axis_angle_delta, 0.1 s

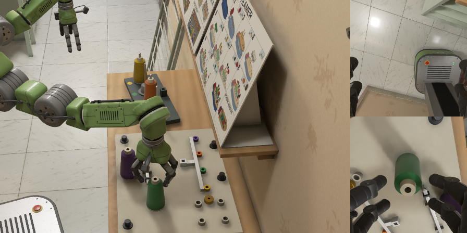R 472 -574 130, 6 9 -99, -82 58 1, 54, tips 19 -35 146, 18 35 147, -18 35 147, -18 -35 146. L 426 308 127, 0 0 -100, 0 -100 0, 126, tips 18 74 147, 18 -74 147, -18 -74 147, -18 74 147. Base. Camera 123 -1537 1144, 31 73 -61, 92 -38 1

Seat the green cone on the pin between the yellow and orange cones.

right position: 0.0 0.0 -2.5; rotation: -0.91 -0.41 0.01 0.1; thumb: 0.0 -0.1 0.0; index: 0.0 0.0 0.0; middle: 0.0 0.0 0.0; ring: 0.0 -0.1 -0.1
left position: 0.0 0.0 0.0; rotation: -0.95 0.30 0.01 0.1
base: 0.0 0.0 0.0
